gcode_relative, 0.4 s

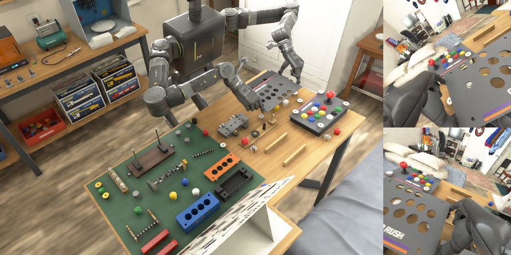R 495 -60 899, 0 34 -94, 100 1 0, 65, tips 15 -10 123, 15 97 126, 6 44 74, -10 40 66, -21 39 59. L 485 203 899, 1 -11 -99, -100 -2 0, 63, tips 15 9 122, 15 -96 126, 6 -44 74, -10 -40 67, -22 -39 59. Base. Camera 1110 -812 1735, -59 39 -70, 63 77 -10

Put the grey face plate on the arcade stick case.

T1 G91 G1 X-54.2 Y47.9 Z-7.8 A-0.3 B-0.1 C-0.6 S62.2
T2 G91 G1 X-53.7 Y48.5 Z-8.5 A0.0 B0.0 C0.0 S62.1
